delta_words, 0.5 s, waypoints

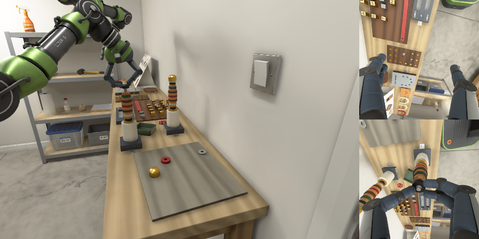R -194 147 707, 4 99 16, -95 9 -31, 14, tips 0 -16 129, 12 16 131, -12 15 131. L -387 86 1259, 0 100 0, -92 0 -40, 126, tips 0 75 145, 12 -74 147, -12 -74 147. Base. Camera 383, 0 36 93, 100 0 0

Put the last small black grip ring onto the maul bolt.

R down 15 near 1 close 14t500510494i500492496m500493496 L right 0 tipaway 0 B500500500
